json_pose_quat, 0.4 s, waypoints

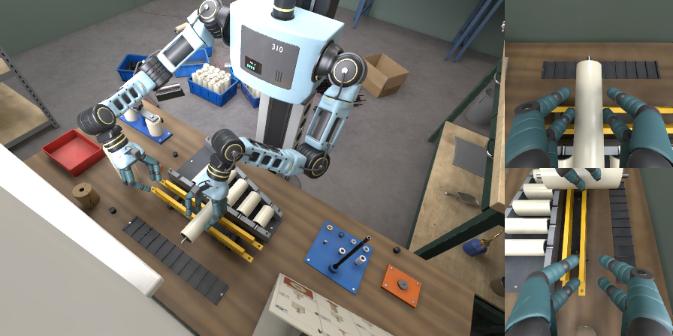R 562 -109 890, -1 57 -82, 100 1 0, 26, tips 19 -21 131, 19 21 131, -19 21 131, -19 -21 131. L 557 96 899, 54 0 -84, 0 -100 -1, 49, tips 19 32 131, 19 -33 131, -19 -28 135, -19 28 135. Base. Camera 767 350 1555, -53 -29 -80, -56 83 7
{"right": {"position": [0.562, -0.109, 0.890], "rotation": [0.213, -0.670, -0.679, -0.211], "gripper": 0.026, "thumb": [0.019, -0.021, 0.131], "index": [0.019, 0.021, 0.131], "middle": [-0.019, 0.021, 0.131], "ring": [-0.019, -0.021, 0.131]}, "left": {"position": [0.557, 0.096, 0.899], "rotation": [0.002, -0.960, 0.002, -0.280], "gripper": 0.049, "thumb": [0.019, 0.032, 0.131], "index": [0.019, -0.033, 0.131], "middle": [-0.019, -0.028, 0.135], "ring": [-0.019, 0.028, 0.135]}, "base": [0.000, 0.000, 0.000]}

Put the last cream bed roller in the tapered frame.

{"right": {"thumb": [0.019, -0.022, 0.131], "ring": [-0.019, -0.022, 0.131]}, "left": {"position": [0.467, 0.020, 0.902], "rotation": [0.002, -0.961, 0.001, -0.276], "thumb": [0.019, 0.033, 0.131], "middle": [-0.019, -0.017, 0.134], "ring": [-0.019, 0.017, 0.134]}}
